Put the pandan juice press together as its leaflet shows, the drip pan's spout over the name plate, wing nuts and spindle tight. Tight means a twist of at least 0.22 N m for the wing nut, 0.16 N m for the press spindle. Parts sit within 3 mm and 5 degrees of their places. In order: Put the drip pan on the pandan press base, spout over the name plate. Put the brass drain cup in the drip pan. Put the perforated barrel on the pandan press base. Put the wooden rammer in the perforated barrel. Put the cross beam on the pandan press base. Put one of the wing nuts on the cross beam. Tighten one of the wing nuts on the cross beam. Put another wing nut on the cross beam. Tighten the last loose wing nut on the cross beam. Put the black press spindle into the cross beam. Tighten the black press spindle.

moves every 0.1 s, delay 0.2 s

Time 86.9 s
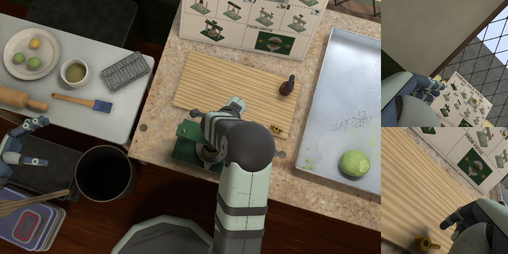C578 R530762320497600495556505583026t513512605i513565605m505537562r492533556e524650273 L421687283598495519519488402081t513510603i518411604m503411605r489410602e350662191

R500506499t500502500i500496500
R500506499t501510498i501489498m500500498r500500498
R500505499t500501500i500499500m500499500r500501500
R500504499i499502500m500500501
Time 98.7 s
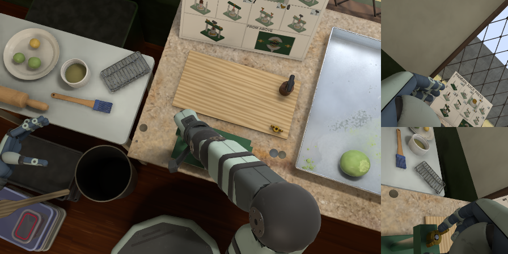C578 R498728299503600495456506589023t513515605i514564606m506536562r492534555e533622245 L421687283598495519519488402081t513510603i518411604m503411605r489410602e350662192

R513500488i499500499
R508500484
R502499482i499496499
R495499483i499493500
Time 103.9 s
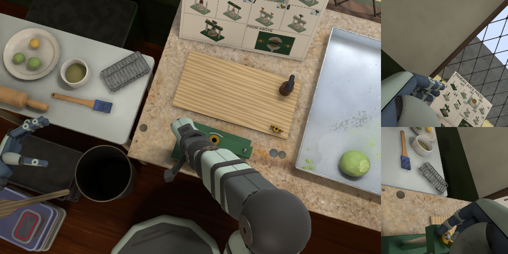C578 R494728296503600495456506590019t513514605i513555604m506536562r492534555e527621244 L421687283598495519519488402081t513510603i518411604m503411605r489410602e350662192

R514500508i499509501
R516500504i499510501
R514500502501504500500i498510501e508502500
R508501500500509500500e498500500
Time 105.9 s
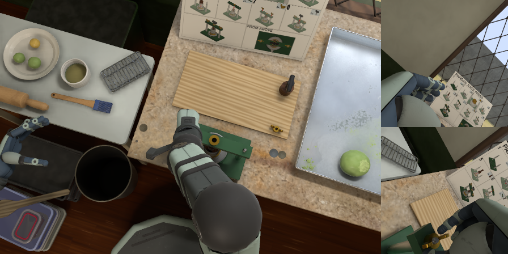C578 R496730301500600494505506600015t513519605i513558606m506536562r492534555e512621245 L421687283598495519519488402081t513510603i518411604m503411605r489410602e350662192

R500499499501539500500t500499501i499503501
R501500499501539500500i499502500
R501500500501539500500
R502500500500539499500
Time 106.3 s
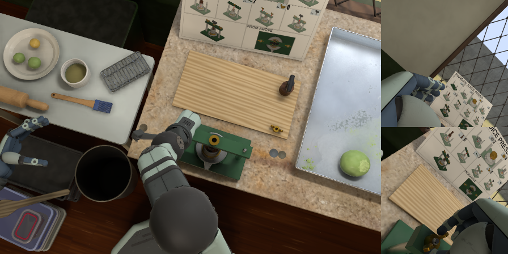C578 R496730301497600495554506584012t511522604i513556605m506536562r492534555e498623244 L421687283598495519519488402081t513510603i518411604m503411605r489410602e350662192

R501500500500537499500t503500500
R501500499501523500500
R501500499501509500500
Rt505500500
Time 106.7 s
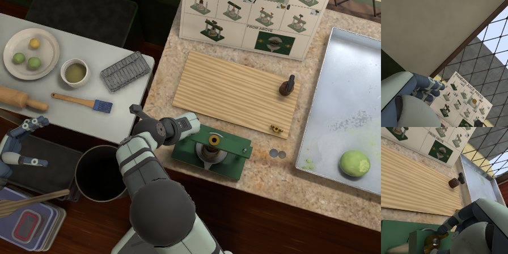C578 R496730301496600497590505543013t510521605i513557605m506536562r492534555e490629247 L421687283598495519519488402081t513510603i518411604m503411605r489410602e350662192

hold
hold
Rt505500500
R501500500500502500500
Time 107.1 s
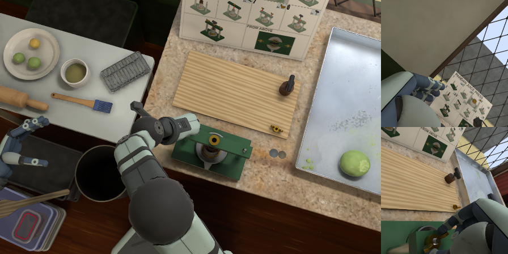C578 R496730301496600498591505542013t511521604i513557605m506536562r492534555e490629247 L421687283598495519519488402081t513510603i518411604m503411605r489410602e350662192

R501500500500506500500
R501500500500509500500
R501500500500510500500t506501500
R501500500500512500500
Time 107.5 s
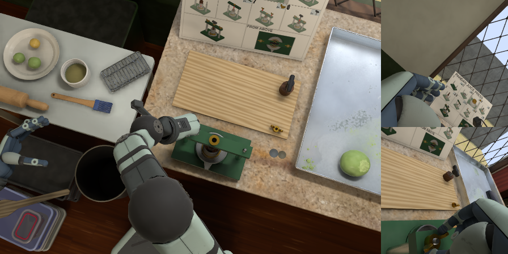C578 R496730301495600498593505536013t511521604i513557605m506536562r492534555e490630248 L421687283598495519519488402081t513510603i518411604m503411605r489410602e350662192

R501500500500517500500
R501500500501521500500
R501500500501522500500i500499500
R501500500501522500500t507501500
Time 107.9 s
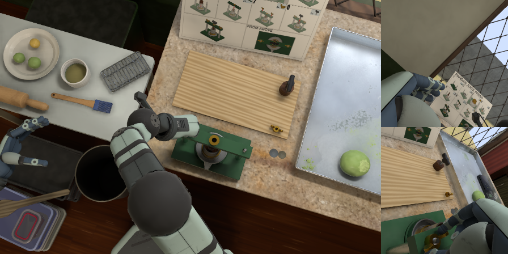C578 R496730300495600499599505514013t511521604i513558605m506536562r492534555e489632251 L421687283598495519519488402081t513510603i518411604m503411605r489410602e350662192

R501500500500523500500
R501500500500523500500i499499500
R501500500500522500500t509501501
R501500500501523500500i498498500
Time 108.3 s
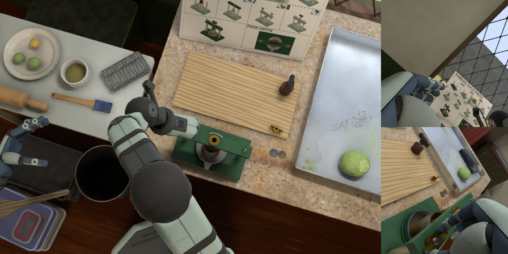C578 R496730300495600500598505483013t510522604i514558606m506536562r492534555e490636255 L421687283598495519519488402081t513510603i518411604m503411605r489410602e350662192

R501500499501523500500t511501500
R500500499500520500500t512501500
R500501499500514500500t514501500i498498499
R500501499500510500500
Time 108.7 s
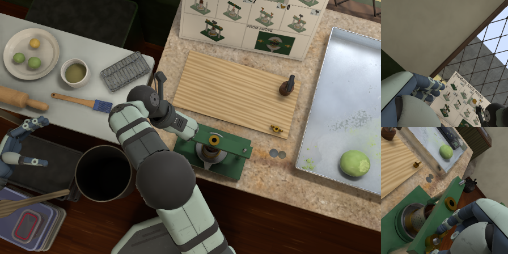C578 R496730301495600502589505455013t508521604i514558606m506536562r492534555e491639259 L421687283598495519519488402081t513510603i518411604m503411605r489410602e350662192

R501499499500498500500t516501500i497497499
Rt517501500
Rt517501499i497497499
Rt517502499
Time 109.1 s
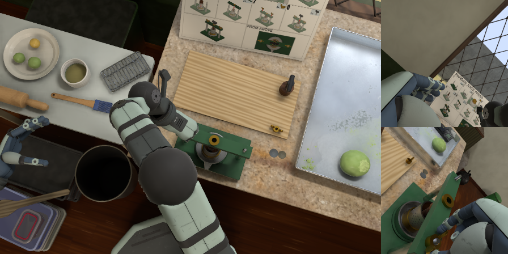C578 R496730301496600502589505455014t509521605i513558606m506536562r492534555e491639259 L421687283598495519519488402081t513510603i518411604m503411605r489410602e350662191

Rt518502499
R500499500500500500500t518500499i497500499
R500498500500495500500t519497499i497503499
R500498500500488501500t519496499i497504499
R501497500500480501500t519496499
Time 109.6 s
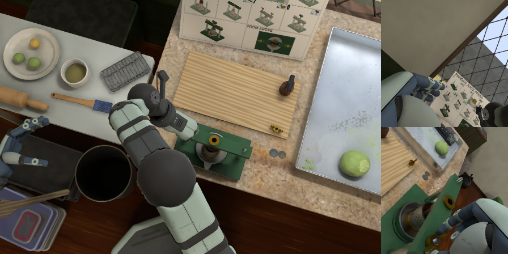C578 R496730301496600502590505457014t510521604i513558605m506536562r492534555e491639259 L421687283598495519519488402081t513510603i518411604m503411605r489410602e350662191

R502494501500477500500t518495499i498504500
R504490502500481500500t515496499i498504500
R510487503500487500500t510499499i499502500
R521487505500488500500t490500501i501500500
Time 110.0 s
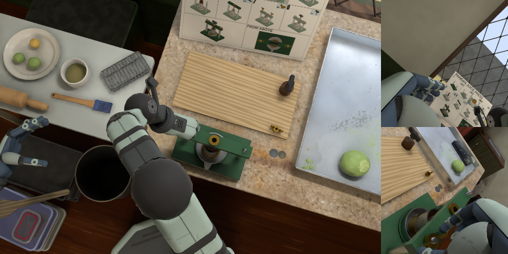C578 R496728301495600501599505486021t528515603i512562605m506536562r492534555e490634254 L421687283598495519519488402081t513510603i518411604m503411605r489410602e350662191

R534489507500487500500t485501501
R546495508499485501500t485502501
R553502509499483501500
R555510509500482500500t496501500
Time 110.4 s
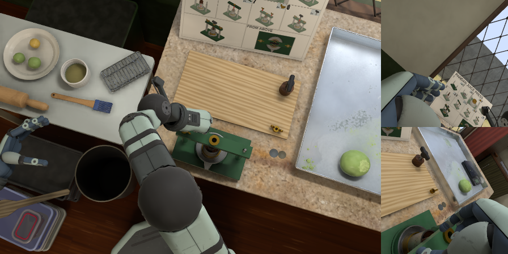C578 R508724304495600499600505506021t516516604i512563605m506536562r492534555e496629251 L421687283598495519519488402081t513510603i518411604m503411605r489410602e350662192

R554515508500481500500
R552520506500481500500
R550524505500481501500
R549527504500482501500
